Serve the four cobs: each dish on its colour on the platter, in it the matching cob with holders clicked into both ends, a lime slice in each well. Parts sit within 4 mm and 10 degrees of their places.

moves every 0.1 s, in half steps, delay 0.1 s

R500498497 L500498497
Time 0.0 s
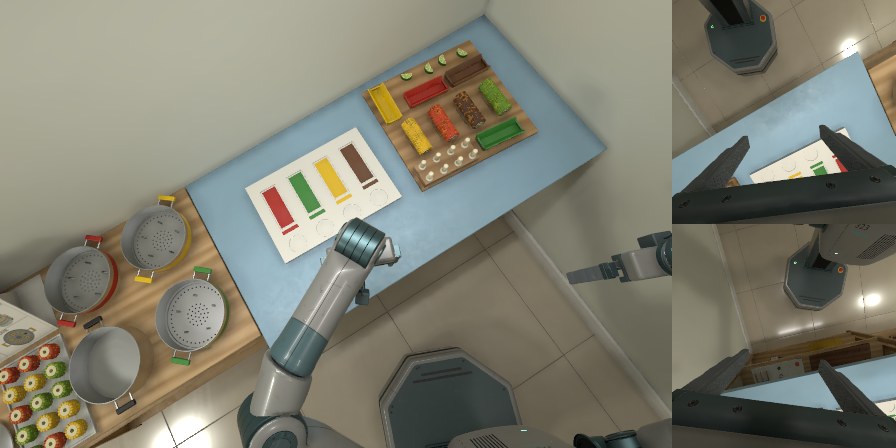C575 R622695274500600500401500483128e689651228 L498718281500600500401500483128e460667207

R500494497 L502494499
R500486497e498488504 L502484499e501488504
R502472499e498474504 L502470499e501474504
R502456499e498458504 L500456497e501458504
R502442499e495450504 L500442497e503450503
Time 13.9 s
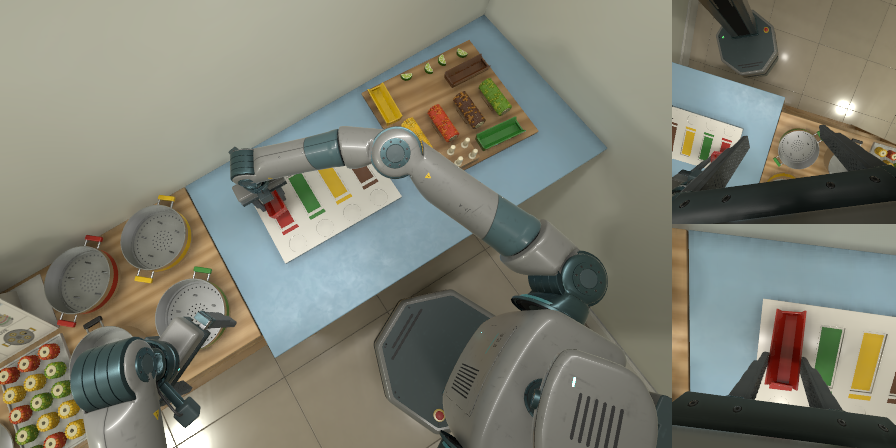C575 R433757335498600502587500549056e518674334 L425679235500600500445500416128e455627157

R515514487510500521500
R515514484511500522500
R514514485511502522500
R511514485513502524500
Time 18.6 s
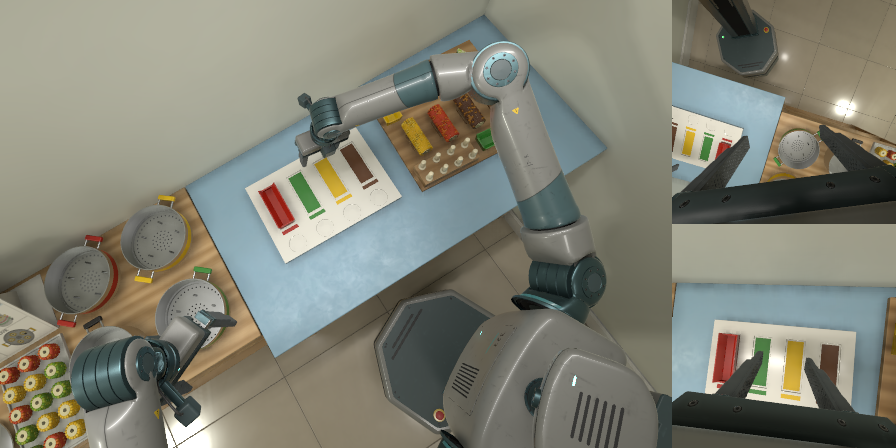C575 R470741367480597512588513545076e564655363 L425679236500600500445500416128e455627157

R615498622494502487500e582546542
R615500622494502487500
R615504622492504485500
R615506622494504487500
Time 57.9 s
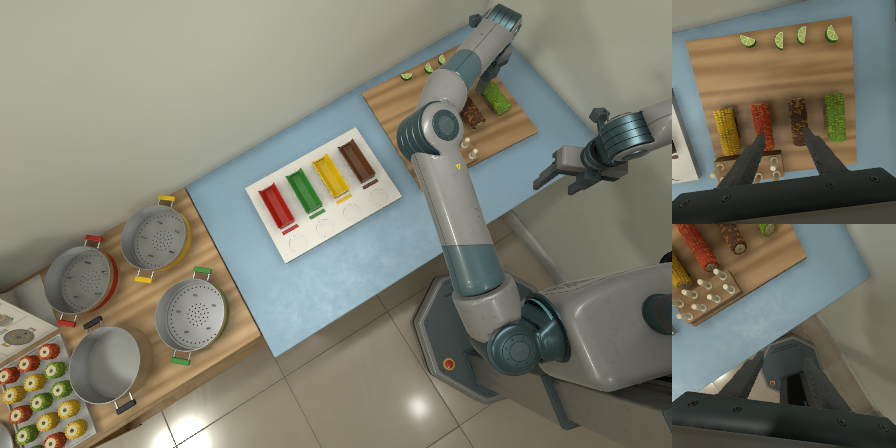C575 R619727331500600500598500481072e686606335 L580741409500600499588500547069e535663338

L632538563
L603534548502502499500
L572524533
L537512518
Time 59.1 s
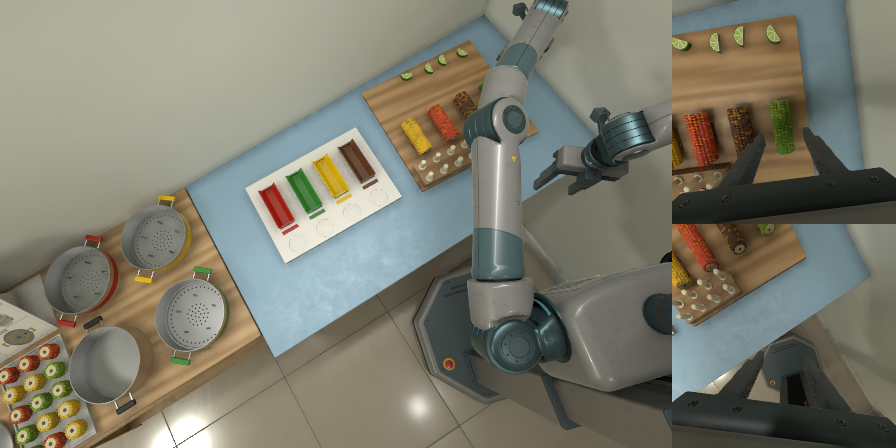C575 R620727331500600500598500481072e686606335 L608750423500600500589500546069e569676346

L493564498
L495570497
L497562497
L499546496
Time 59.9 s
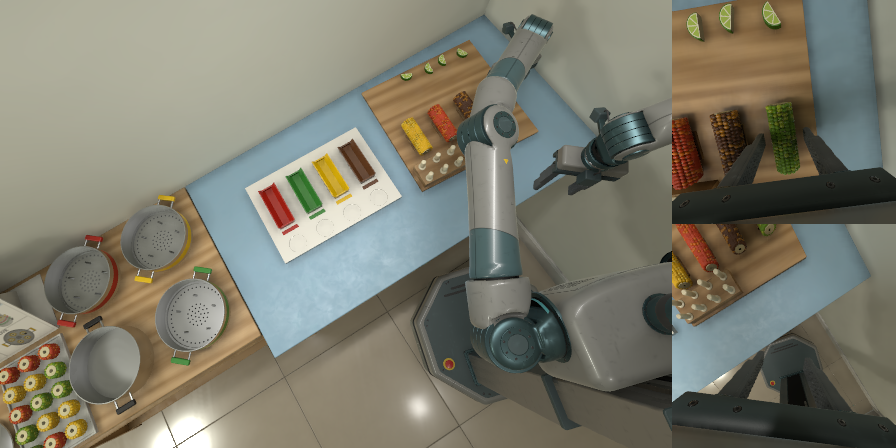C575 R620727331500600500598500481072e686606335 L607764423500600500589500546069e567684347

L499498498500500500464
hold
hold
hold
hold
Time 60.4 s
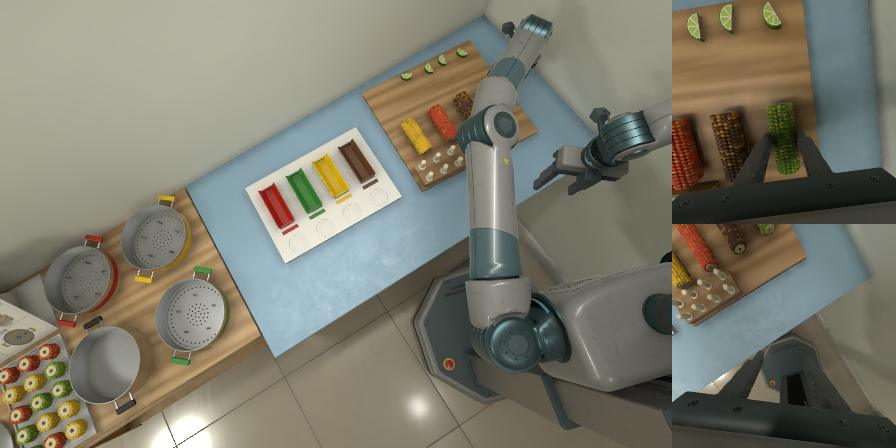C575 R620727331500600500598500481072e686606335 L607765423500600500589500546045e568685347

hold
L499498496
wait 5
L496500495
L495500494
hold
hold
hold
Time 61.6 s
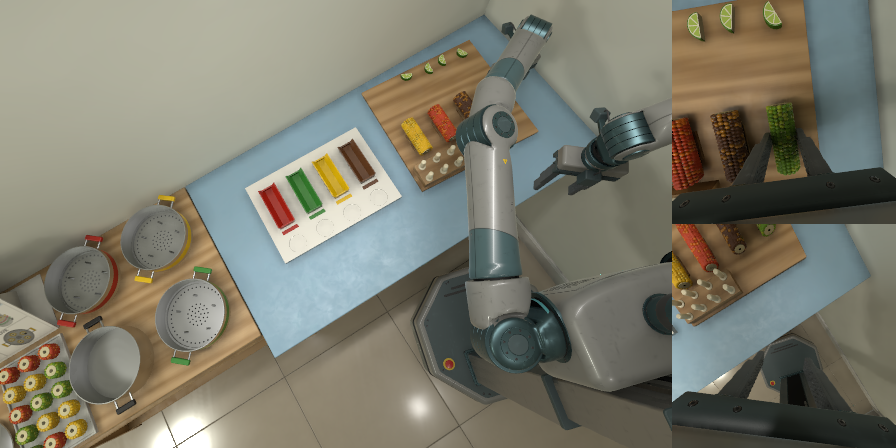C575 R620727331500600500598500481072e686606335 L606765422500600500589500546045e567684347

hold
L499482496
R497500500 L499462496
R491502508 L493424492502496499500
R480508520 L481398487502492496500
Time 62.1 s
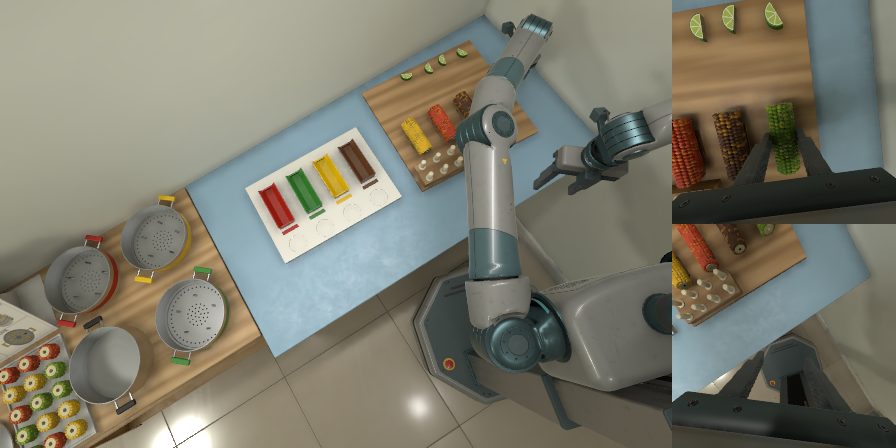C575 R620727332500600500598500481072e686606335 L606763422500600500589500545045e566683347

R462518541 L451392471503480492500e416414477
R443530566500500500460 L421408455505468485500e363414465
R425540587500500500460 L391426439507456478500
R414546599500500500462 L373438428505448472500
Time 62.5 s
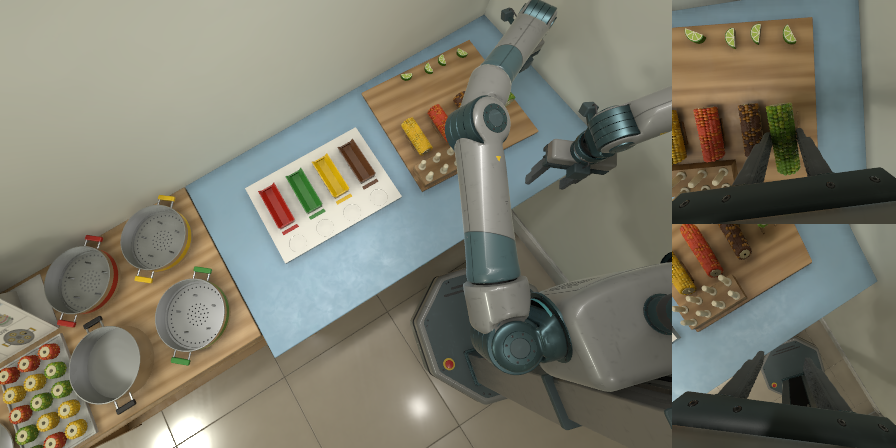C575 R615729338500600500598500481068e681609339 L600747419503600503584496554045e554670344

R408548607 L364448420504444468500
R408550610 L361456417501442467500
R407548613 L360466416499442466500
R409546612 L358472417497442466500
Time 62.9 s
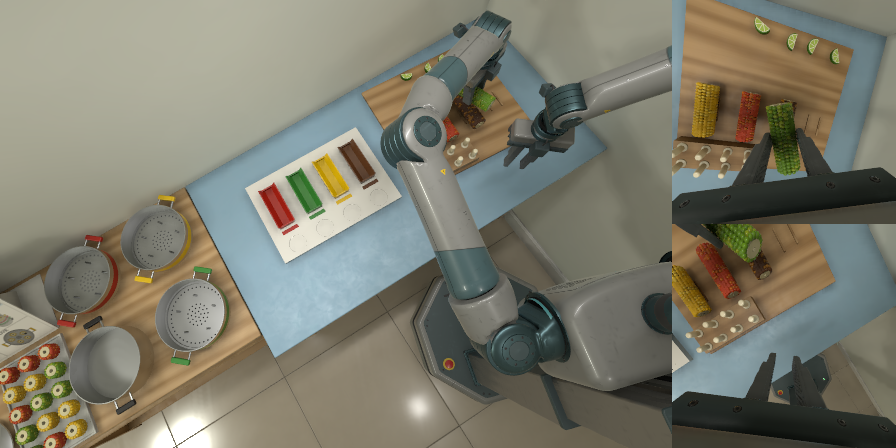C575 R600737355500600499598499481030e669621350 L578738408518598510562481576045e520660330

R413544608 L358478417495444464500e343516372
R420540600 L355482417492444464500e357524364
R437530579 L357484415491446463500e370534361
R455520555 L357482415488446462500e385542359
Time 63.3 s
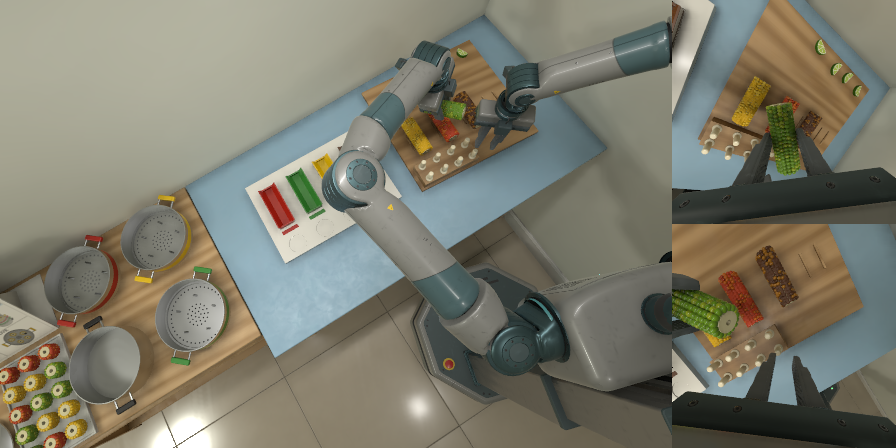C575 R585745373501600499598499481030e658635359 L555735395533593516530473592045e492661309

R477508531 L358482417487448461500e400548362
L358484417486450459500e414552362
L359484418484452461500
L359484418483452459500
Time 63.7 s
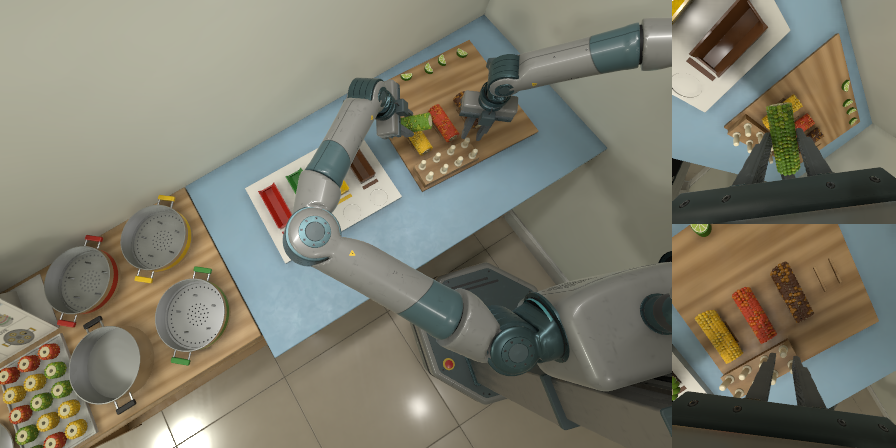C575 R579748381500600499598500481030e653640361 L530732381547585523495477597045e474668284

L365484422481456460500
L373484428481460463500
L400486441485470471500
L431488457489480478500
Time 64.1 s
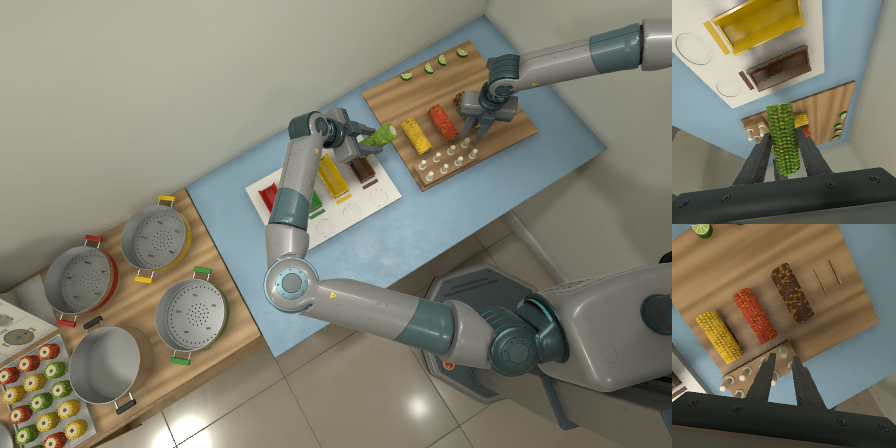C575 R579748381500600500598500481030e653640361 L507730368559575529466491594045e465677264

L463492476494488487500
hold
hold
hold
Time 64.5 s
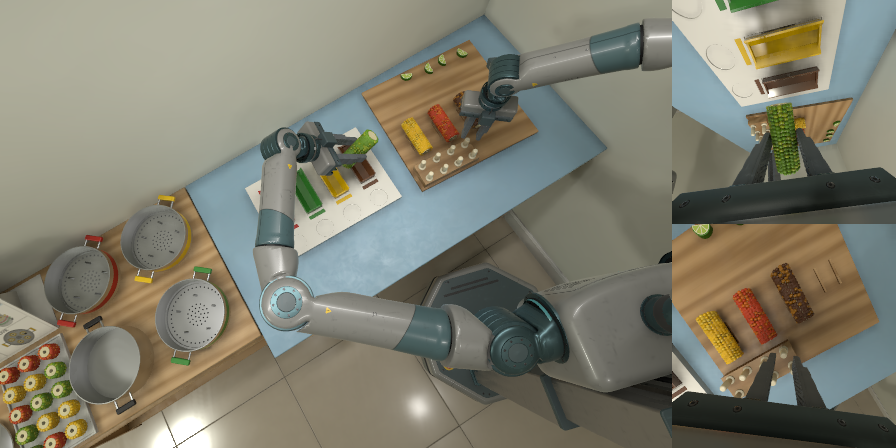C575 R579748381500600500598500481030e653640361 L498729363564571531456500590045e463680257

hold
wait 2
L506496500
R504498499
hold
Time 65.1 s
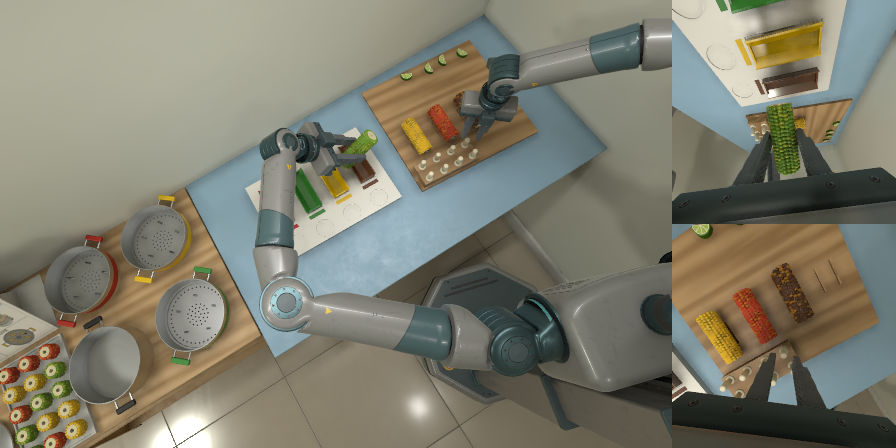C575 R579748381500600500598500481030e653640361 L497729363564571531456500590045e463680257

hold
hold
R502514499e495520510
R500530500e496538520
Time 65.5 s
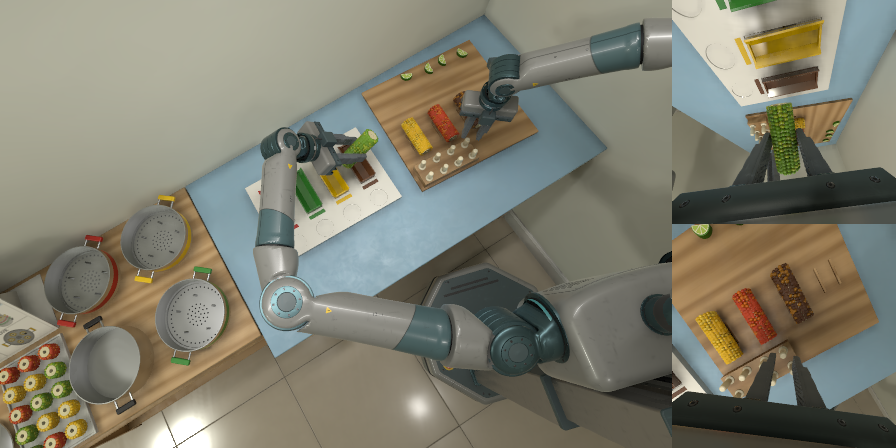C575 R579748381500600500598500481030e653640361 L498729363564571531456500590045e463680257

R500550500e493548525
R500556500e489546521
R502554499e485540516
R503546497e485532510
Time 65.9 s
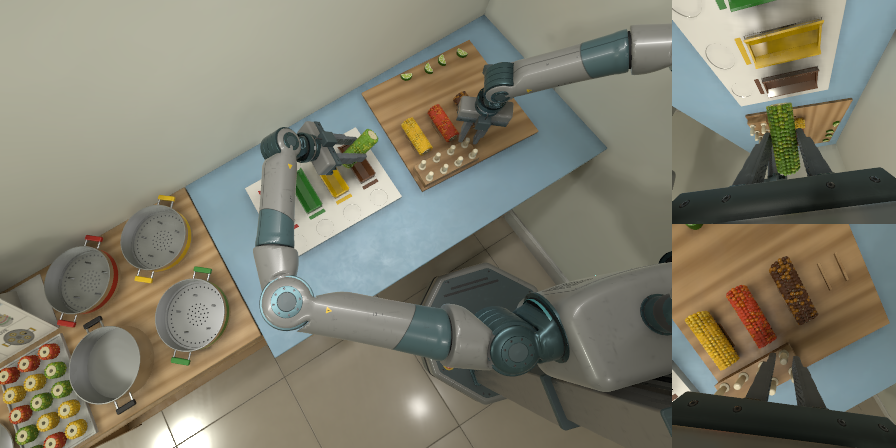C575 R579756381500600500598500481030e653646364 L498729364564571531456500590045e463680257

R503530497e488522508
Re493514504
hold
hold
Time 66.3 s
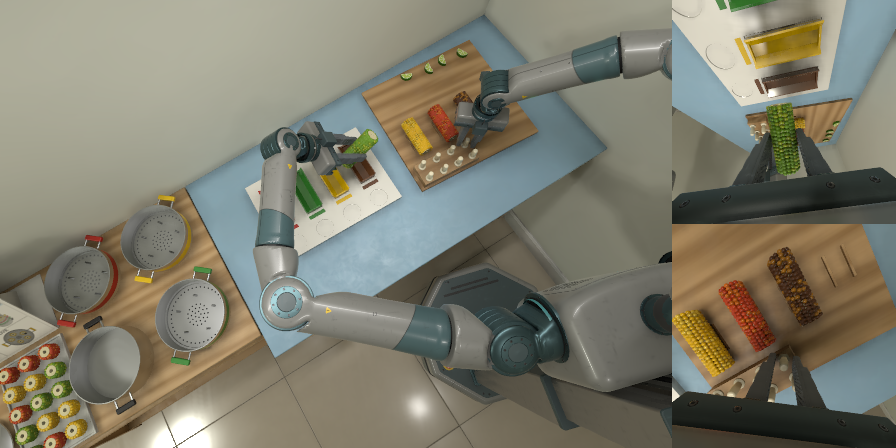C575 R579761381500600500598500481030e651649365 L498729363564571531456500590045e463680257

R502498499502500499470
hold
hold
hold
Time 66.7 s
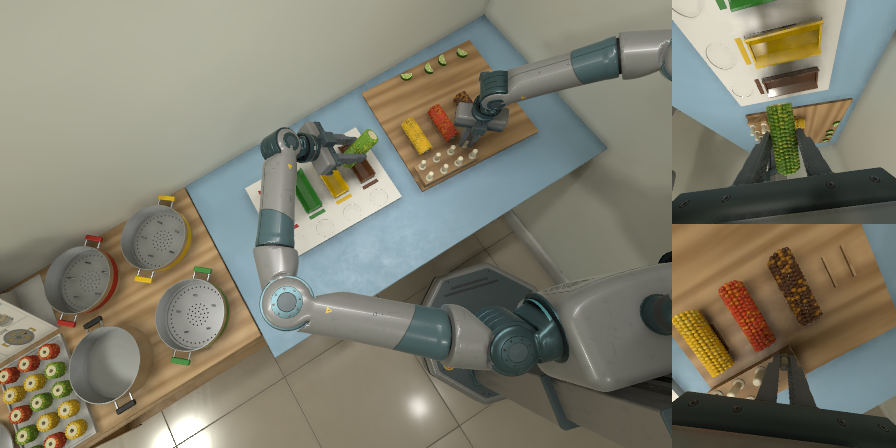C575 R579761381501600500598500481014e651649365 L498729363564571531456500590045e463680257

R504498499
hold
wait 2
R502482499
R502462499
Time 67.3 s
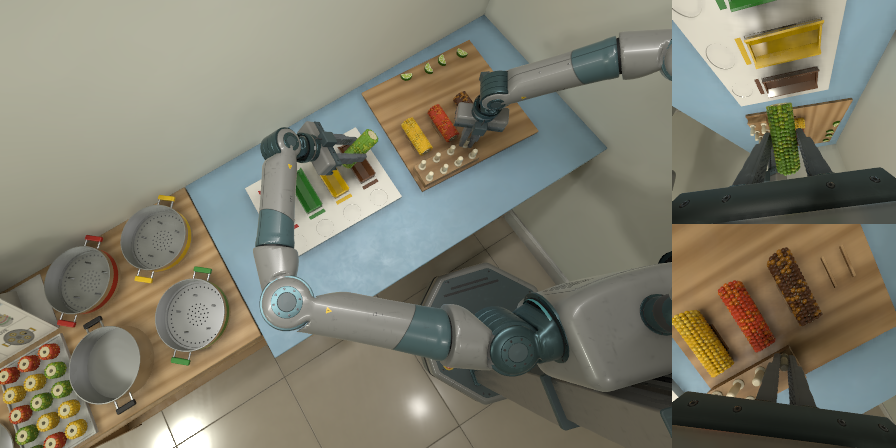C575 R579761381501600500598499481014e651649365 L498729363564571531456500590045e463680257

R500426497500500503500
R495396497498500504500
R478374496494500511500
R452366494490500519500
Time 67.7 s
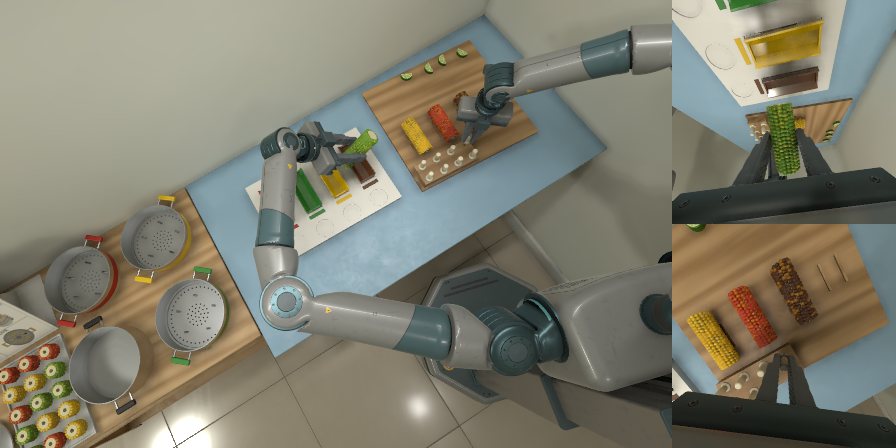C575 R579752381500600500598500481014e653644363 L498729363564571531456500590045e463680257

R421372492484500533500
R396380490479500543500
R380384491476500548500
R373384489474500552500
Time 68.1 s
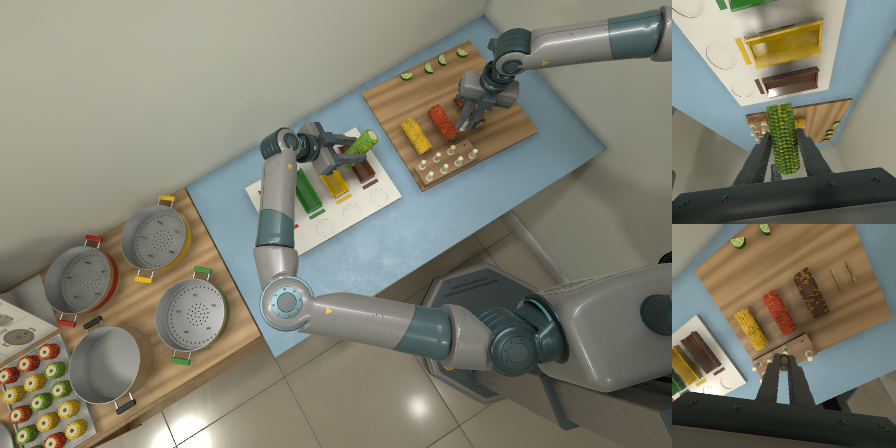C575 R567730380485599493597514480014e658641363 L498729363564571531456500590045e463680257

R370382489475500554500
R370384489475500554500
R368396486477500552500
R365418480477500549500
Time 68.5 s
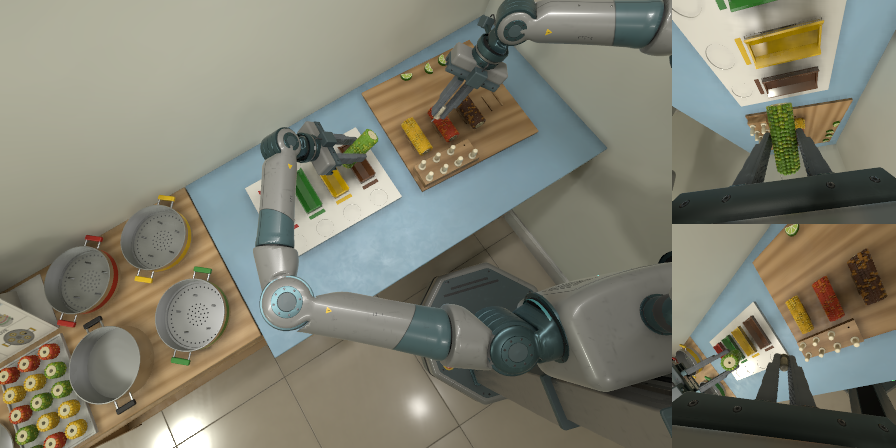C575 R546711379458588479590537477014e656647366 L498729363564571531456500590045e463680257

R370462473480502538500
R384502468487502527500
R411528469493502517500
R441532475
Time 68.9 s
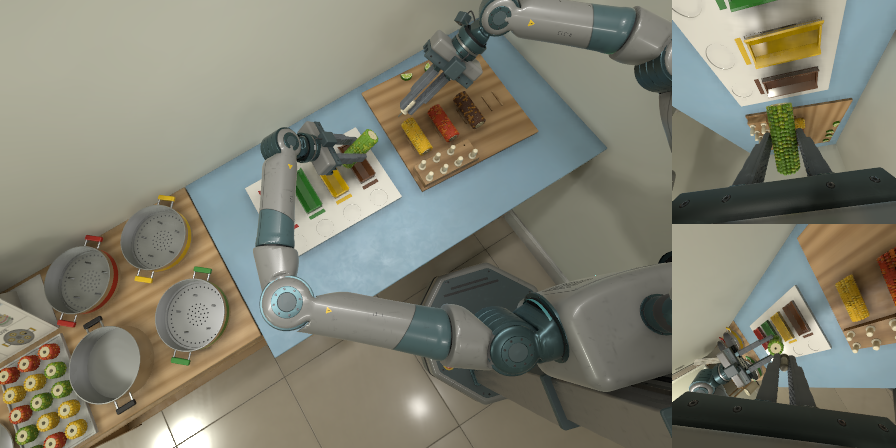C575 R524703376440574470580554472014e646656367 L498729363564571531456500590045e463680257

R471522483
hold
hold
hold
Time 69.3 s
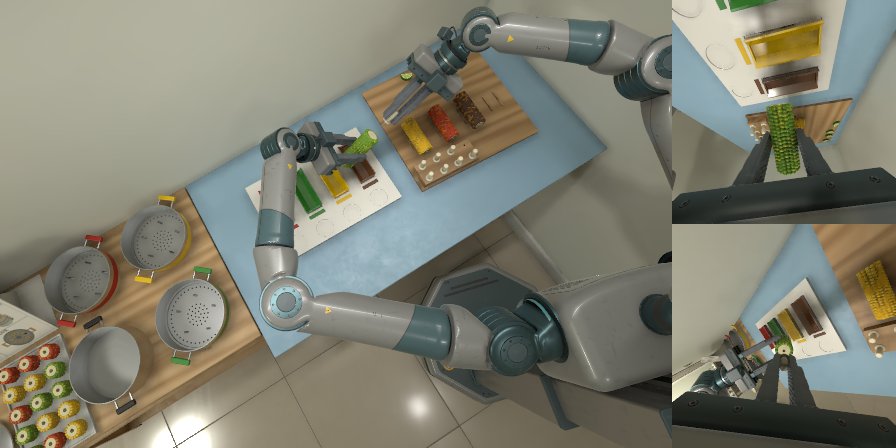C575 R516707373436571469577556471014e641661366 L498729363564571531456500590045e463680257

hold
R493508492
R485518489
R476528484498498501500
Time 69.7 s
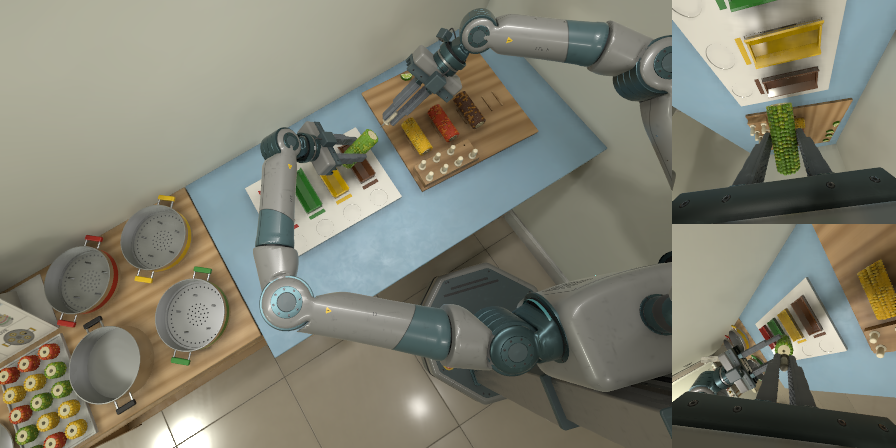C575 R516708372436571469577556471014e641661366 L498729363564571531456500590045e463680257

R471532483
R471532483498500501500
R474530483
R477526486
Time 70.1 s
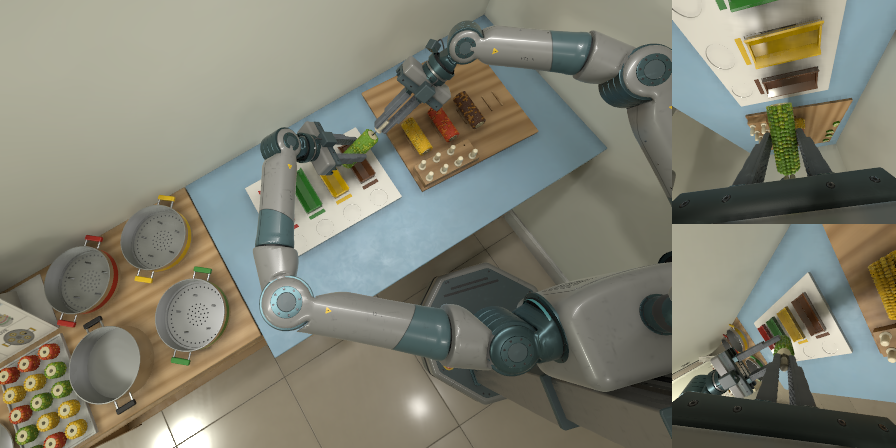C575 R511714370437570468577556471014e636665365 L498729363564571531456500590045e463680257

R480524486
R480524486
R482520486
R485516486
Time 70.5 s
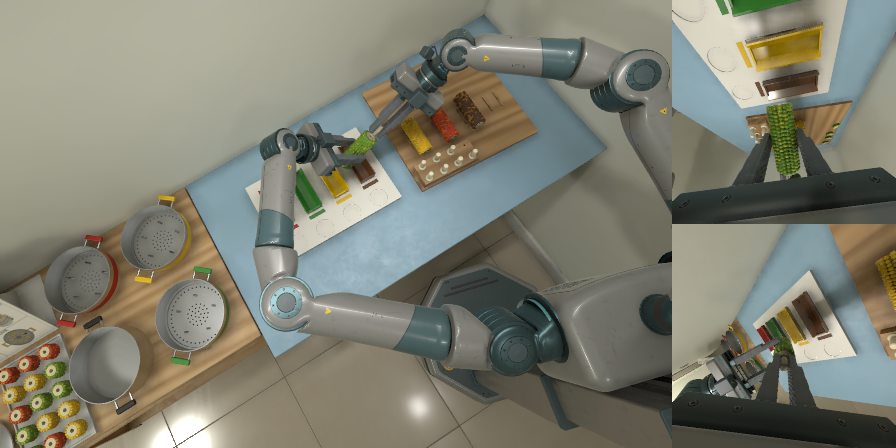C575 R508717369436571469577556470014e633667364 L497730363563572531456500590045e463680257

R492510488
R499500493
R506494495
R511490498
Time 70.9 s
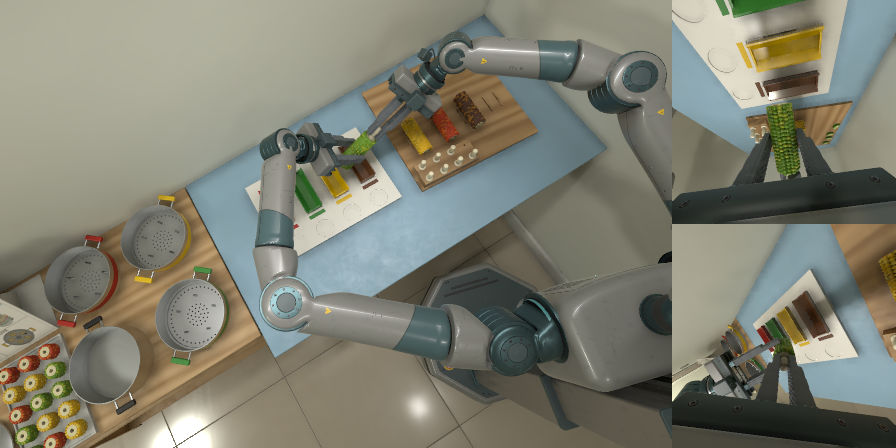C575 R507718368436570469577556470014e632668364 L497730363563572531456500590045e463680257

R513486499
R511488501
hold
hold
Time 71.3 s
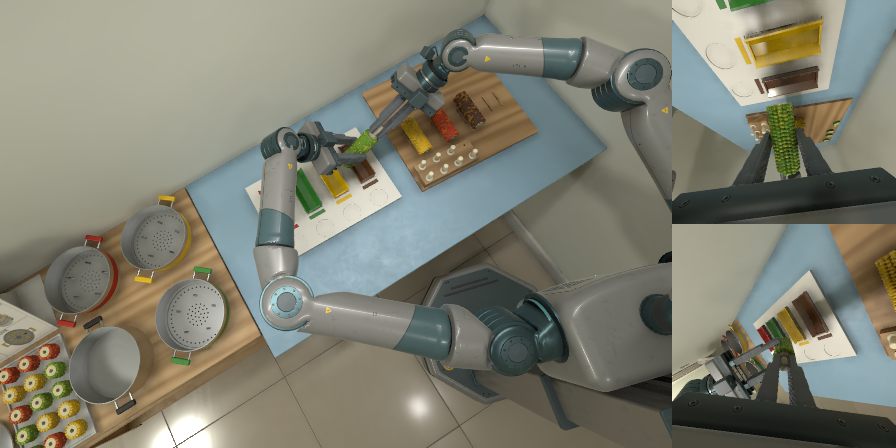C575 R508716368436570469577557470014e633667364 L498729363564571531456500590045e463680257

R506494498500500500500
hold
hold
R507494499500500500516
hold
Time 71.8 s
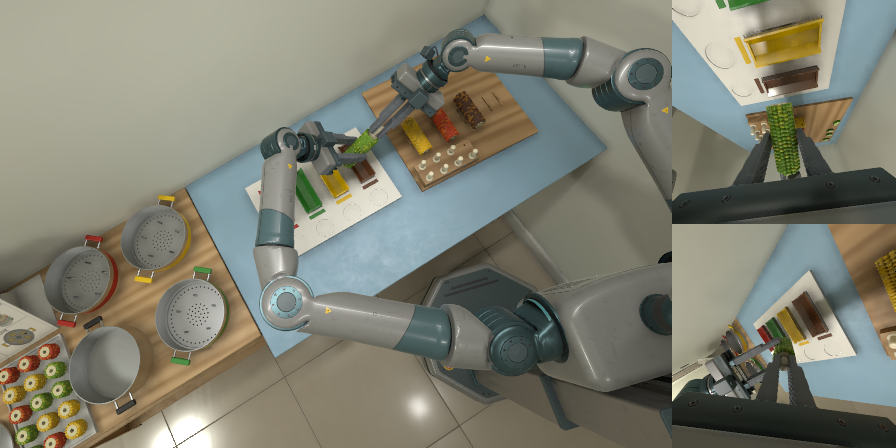C575 R508716368436571469577556470014e633666364 L498729363564570531457500590045e463680257

R504496499
hold
hold
hold
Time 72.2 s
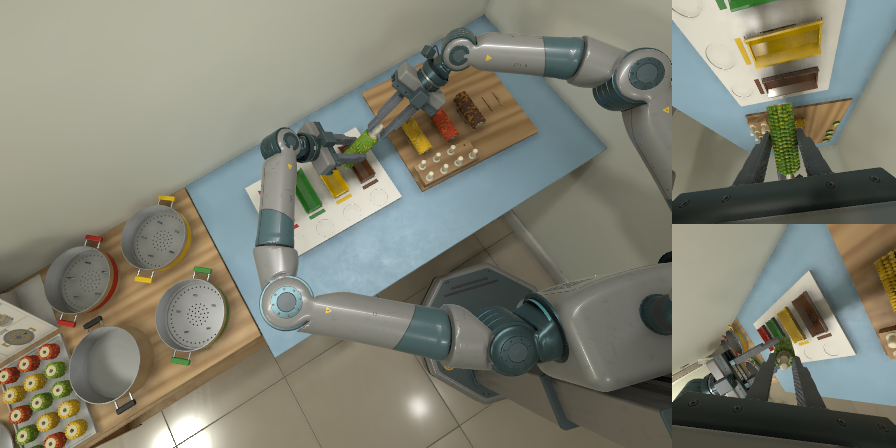C575 R508716368436571469577556470030e634666364 L498729363564571531456500590045e463680257

R508492501
R518482505
R533464514
R552446520
R568452523502498496500 L503496497507508505500
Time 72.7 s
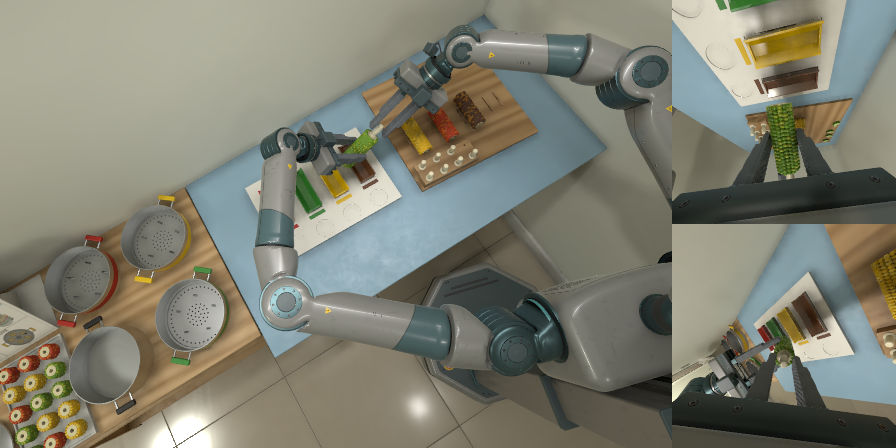C575 R510714370436571469577556470030e636665365 L498729363564571531456500590045e463680257

R577478518505498490500e545464509 L503496497519522510500
R587520509513496481500 L503496497538542520500
R600560502519494473500 L502496499559566528500
R615590498522494465500 L502496499574582536500e499512508
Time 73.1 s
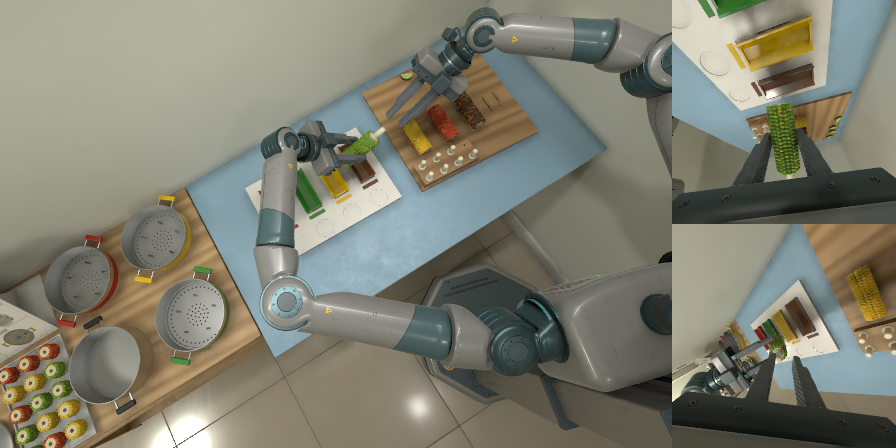C575 R522709373440574470580554472030e644658367 L498729363563571531466490594045e463680257

R625606497524492460500 L503496500584592541500
R633610498524492458500 L504496499588596543500
R639606498526492456500 L504496499588596543500
R646598497524492455500 L504496499588596543500
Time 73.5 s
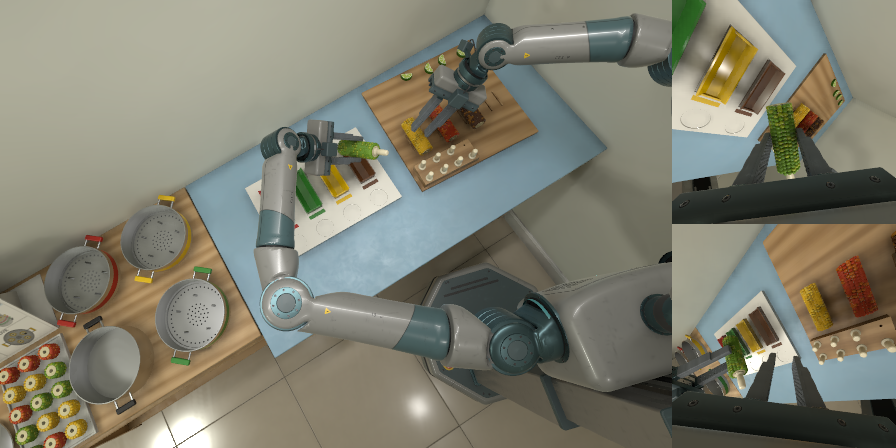C575 R541726373458588479590539482030e652652367 L498729364563571531519447582045e463683257

R652588497526492454500 L503496500588596543500
R653574496523492456500 L503496497588598543500e501510507
R648558496521492457500 L504496499588598543500
R628542497517492464500 L504494499588598543500
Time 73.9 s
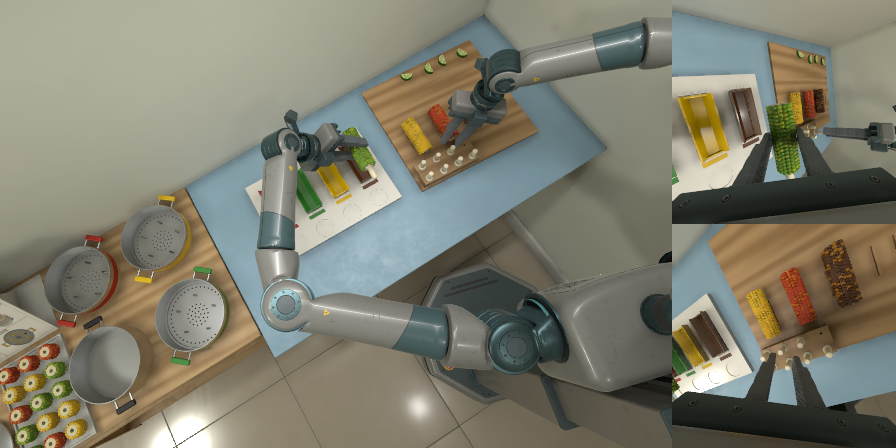C575 R565742372482598491598517490030e656644364 L498729364563571531567429524045e462686257

R595526496513494473500e497470484 L504494499588596543500
R560514498e494482490 L502496499588596543500
R530506498505498490500e492490494 L502496499588596543500
Re493500498 L502498499580588539500
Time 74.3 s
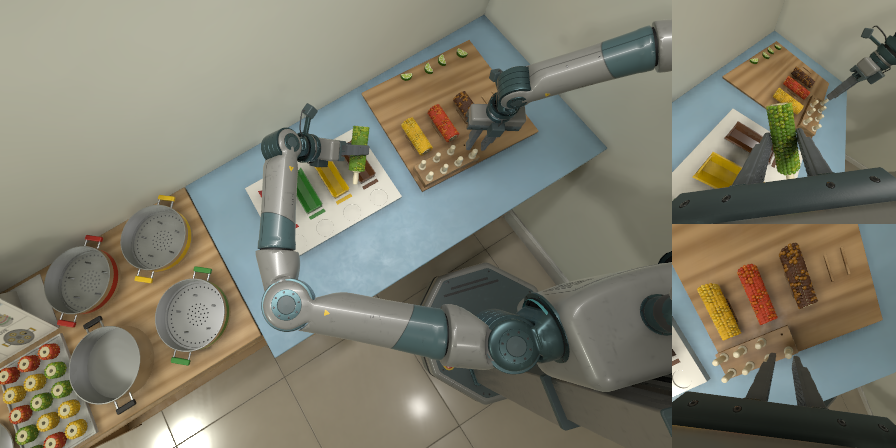C575 R582748372498600499600502494030e658638361 L498729364564570531574454451045e462688258

L503496500566572533500
R503498497500500500500 L504496499544550523500
hold
L503496497510512505500
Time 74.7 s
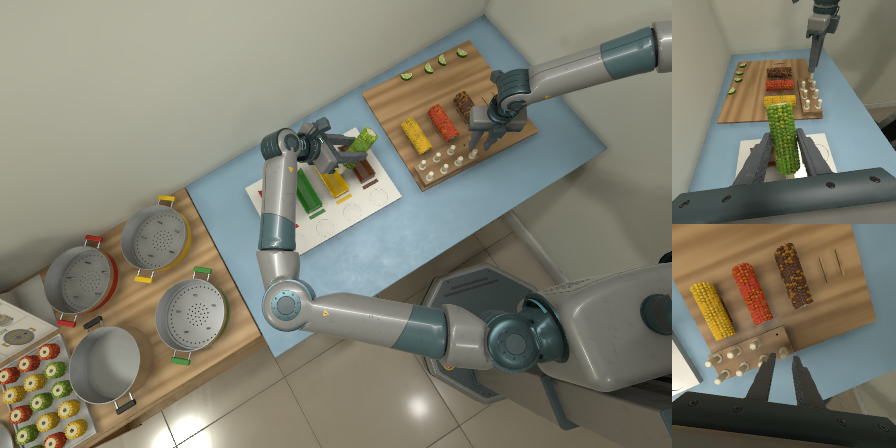C575 R584748372500600500600500495030e657638361 L498729364564570531549495413045e462690258

hold
hold
hold
R503514500
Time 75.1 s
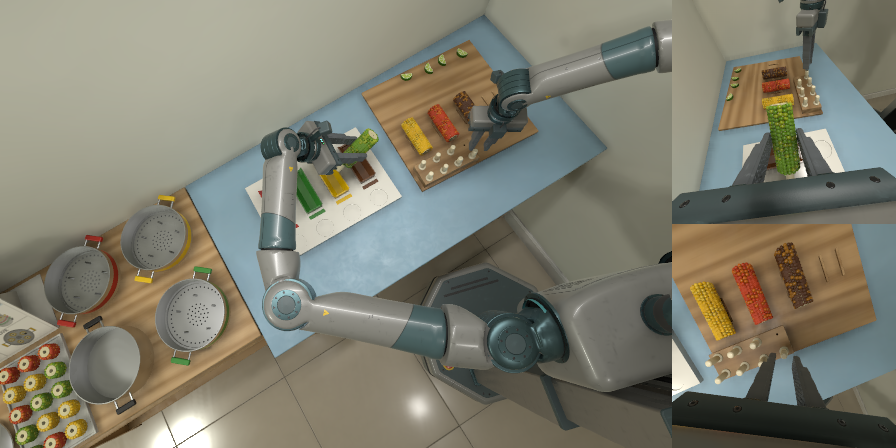C575 R584748372500600500600500495030e657638361 L498729364564570531544500410045e462690258

R503530500
R503548500
R503556497
R503554497
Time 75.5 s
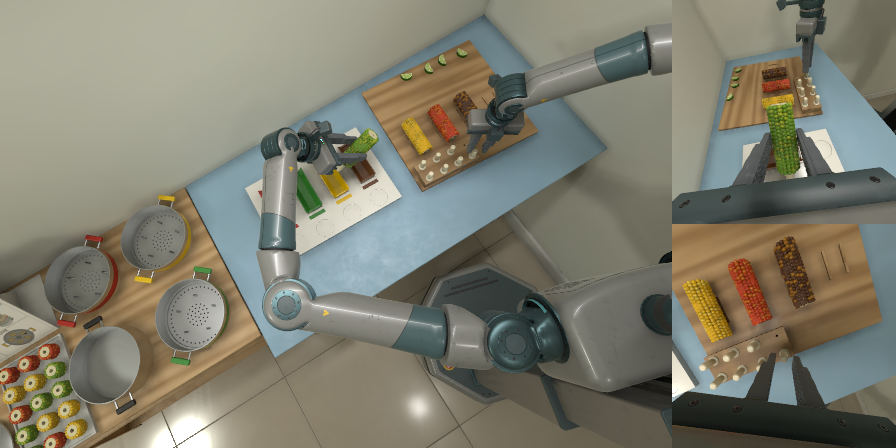C575 R584753372500600500600500495030e656640362 L498729364564570531544500410045e462690258

R503546497
R502530499
hold
hold
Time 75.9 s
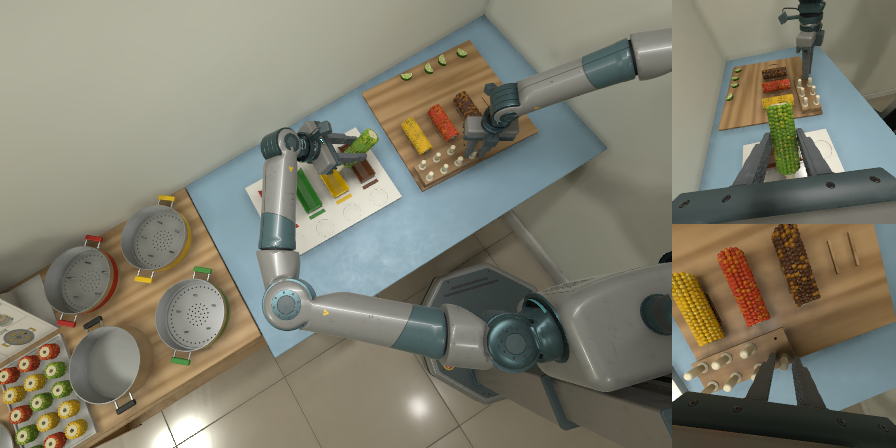C575 R584761372500600500600500495030e654644364 L498729364564570531544500410045e462690258

hold
R504498499500500500470
hold
hold
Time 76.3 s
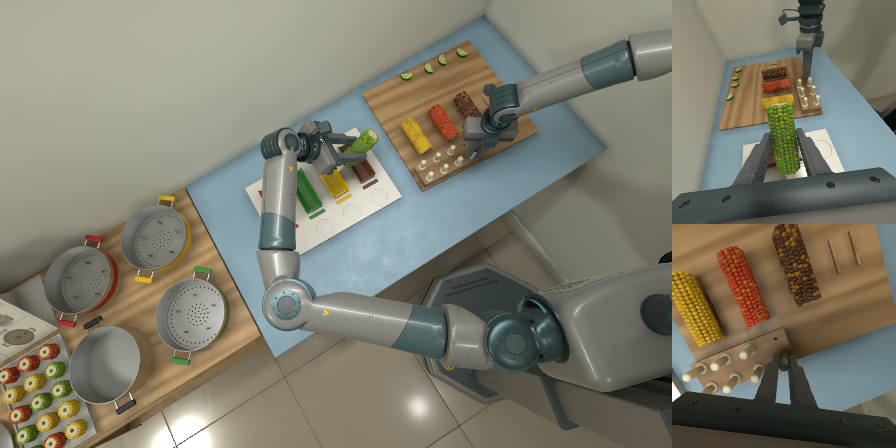C575 R584761372500600500600500495014e653644364 L498729364564570531544500410045e462690258

hold
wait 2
R502480499
R502458499
R499422498500500503500
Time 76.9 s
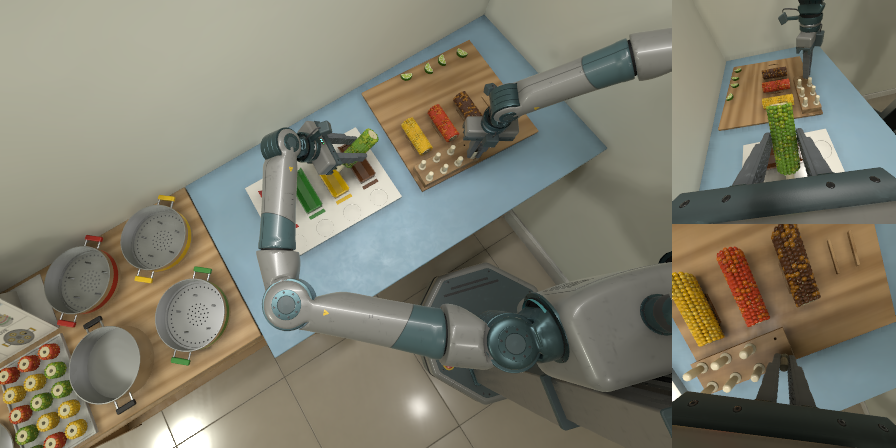C575 R584760372500600500600500495014e654644364 L498729364564570531544500410045e462690258

R493392498498500504500
R472372501495500512500 L503496497501500502500
R444368503489500521500
R410374507484500533500
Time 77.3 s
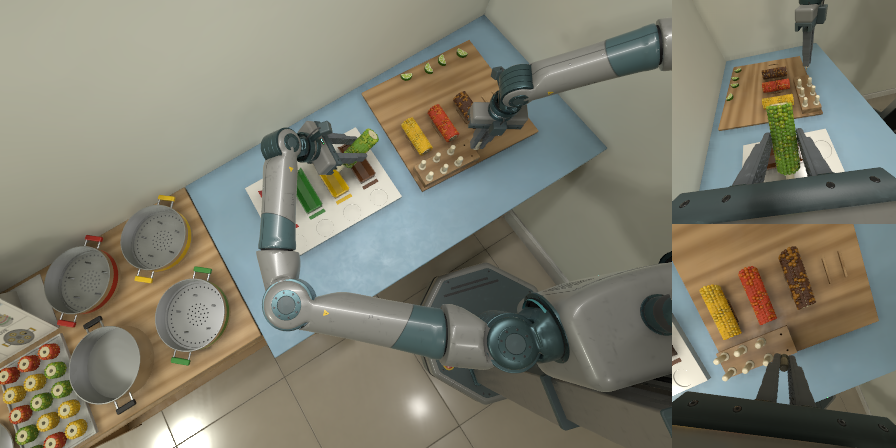C575 R581743372496600498600504495014e659638361 L498729364564571531544500410045e462690258

R384382511479500543500 L503496500
R370386513476500548500
R364388515475500551500
R363386514475500551500
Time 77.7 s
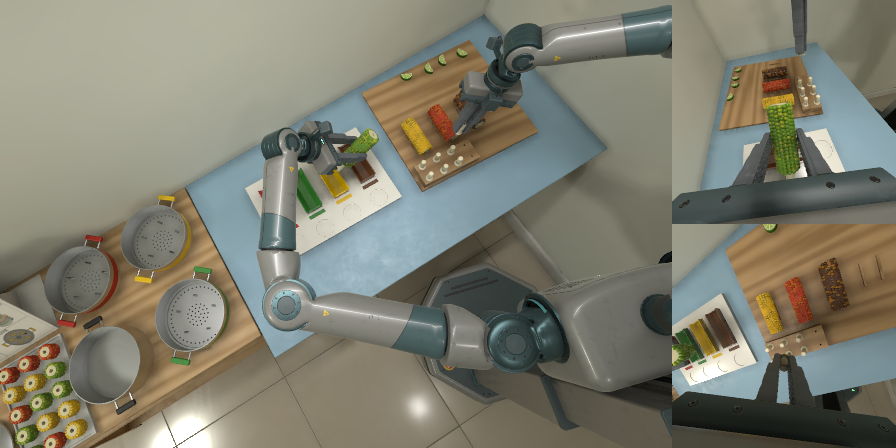C575 R562723374474596487597525493014e661640363 L498729364563571531544500410045e462690258

R362388512477500552500
R359398509477502552500
R357418503477502549500
R363458492482502540500e419568502
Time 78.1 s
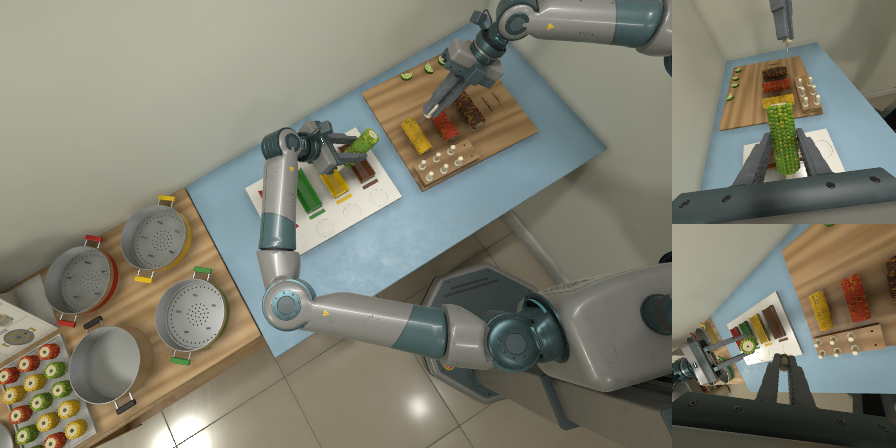C575 R539705376449582474586550488014e656649367 L498729364563571531544500410045e462690258

R377500480487500527500e411566493
R405526474493500517500e424552489
R436534476
R467524484500502506500
